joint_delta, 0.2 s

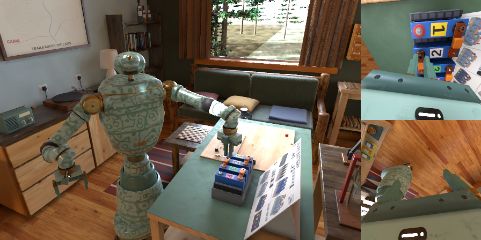R joints 16 52 3 113 164 164 124, 374 -430 47, -9 0 -100, 0 -100 0, 110. L joints 88 26 -60 54 114 -130 -3, 635 272 156, 1 -1 -100, 95 30 1, 15. Torso joints 305. Base. Camera 1403 -418 802, -80 44 -41, 49 87 -2

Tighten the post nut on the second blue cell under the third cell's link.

L519503457493519522763500 B500500500
